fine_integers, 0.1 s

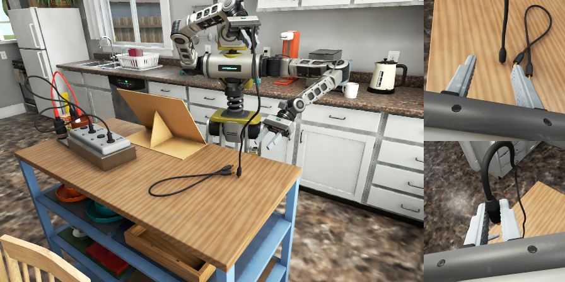R 529 183 1385, 69 48 -54, 57 -82 0, 17. L 531 235 1029, 71 -48 -52, -56 -83 0, 50. Base. Camera 1483 342 1471, -87 -28 -41, -30 95 -3
52852,18260,138520,-24101,-7590,-13161,1666,53076,23487,102921,24028,-7284,13499,4971,0,0,0

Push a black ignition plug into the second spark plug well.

52811,18241,138601,-24092,-7594,-13197,0,53139,23405,101994,23734,-7462,13696,4971,-6,-6,0
